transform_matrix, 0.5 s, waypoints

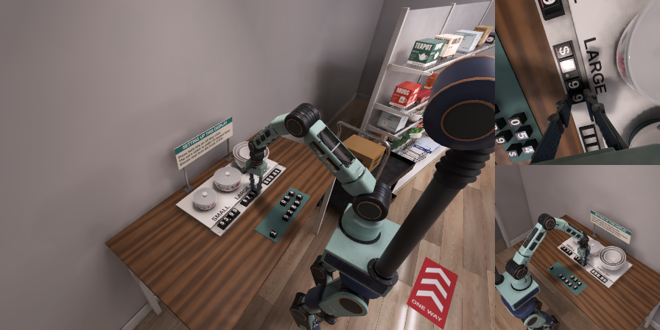R 558 -83 49, 0 0 -100, 100 0 0, 29. Base. Camera 50 694 944, 46 -63 -62, -81 -59 1
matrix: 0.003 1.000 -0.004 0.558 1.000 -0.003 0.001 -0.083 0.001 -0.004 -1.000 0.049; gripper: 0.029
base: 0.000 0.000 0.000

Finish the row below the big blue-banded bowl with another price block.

matrix: 0.003 1.000 -0.002 0.558 1.000 -0.003 0.001 -0.082 0.001 -0.002 -1.000 0.043; gripper: 0.044
